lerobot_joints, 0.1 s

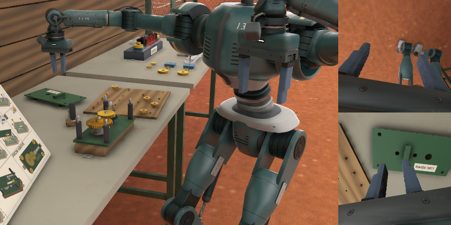R joints 104 95 -100 71 -92 94 -58, 310 -676 147, -1 1 -100, 57 -82 -1, 26. L joints 119 62 -93 100 -72 110 -139, 416 322 317, 0 0 -100, 0 -100 0, 80. Torso joints 346. Base. Camera 1093 737 559, -66 -66 -35, -71 70 2
{"right_j1.pos": 104.0, "right_j2.pos": 94.5, "right_j3.pos": -99.8, "right_j4.pos": 71.0, "right_j5.pos": -92.3, "right_j6.pos": 94.4, "right_j7.pos": -58.4, "right_grip.pos": 23, "left_j1.pos": 118.8, "left_j2.pos": 62.0, "left_j3.pos": -92.9, "left_j4.pos": 100.5, "left_j5.pos": -71.8, "left_j6.pos": 109.6, "left_j7.pos": -138.5, "left_grip.pos": 73, "t1.pos": 346.2, "forward.pos": 0.0, "left.pos": 0.0, "turn_left.pos": 0.0}

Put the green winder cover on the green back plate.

{"right_j1.pos": 98.8, "right_j2.pos": 91.6, "right_j3.pos": -104.3, "right_j4.pos": 62.7, "right_j5.pos": -88.0, "right_j6.pos": 85.7, "right_j7.pos": -52.9, "right_grip.pos": 23, "left_j1.pos": 118.8, "left_j2.pos": 62.0, "left_j3.pos": -92.9, "left_j4.pos": 100.5, "left_j5.pos": -71.8, "left_j6.pos": 109.6, "left_j7.pos": -138.5, "left_grip.pos": 73, "t1.pos": 346.1, "forward.pos": 0.0, "left.pos": 0.0, "turn_left.pos": 0.0}
